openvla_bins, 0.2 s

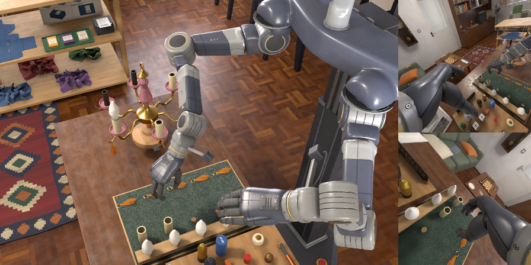R -95 183 1323, 0 70 72, -75 48 -46, 40, tips 15 20 124, 24 74 125, 6 75 125, -10 40 66, -21 39 60. L 110 163 938, -13 35 93, 98 16 8, 96, tips 15 12 123, 21 -106 124, 4 -106 125, -13 -107 122, -28 -104 102. Base. Camera 1217, 0 -70 -72

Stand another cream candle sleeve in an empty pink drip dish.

128 162 125 128 141 142 106 128 128 128 128 128 128 128 128 128 128 128 128 128 128 128 128 128 128 128 128 128 255 128 128 128 128 128 128 128 128 128 128 128 128 128 128 128 128 128 128
